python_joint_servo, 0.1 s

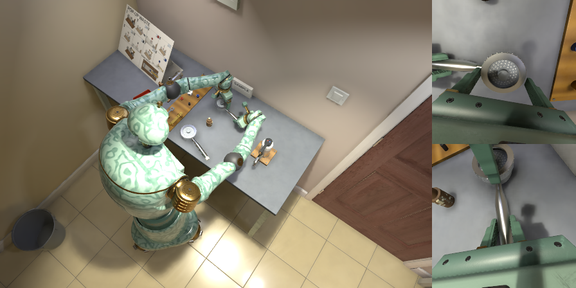R joints 74 1 -48 35 -129 90 -97, 640 1 19, 0 62 -79, 100 0 -1, 26. L joints 87 7 -72 39 -146 111 165, 649 137 47, 0 1 -100, 14 99 1, 95. Torso joints 290. Base. Camera -88 -553 1456, 33 32 -89, 74 -67 3
right.servo_j([1.294, 0.023, -0.830, 0.618, -2.244, 1.575, -1.689])
right.gripper.move(0.026)
left.servo_j([1.524, 0.130, -1.262, 0.684, -2.551, 1.937, 2.888])
left.gripper.move(0.095)
torso.move(0.290)
base.move(0.000, 0.000, 0.000)

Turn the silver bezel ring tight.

right.gripper.move(0.014)
left.servo_j([1.523, 0.133, -1.260, 0.692, -2.553, 1.941, 2.916])
left.gripper.move(0.087)
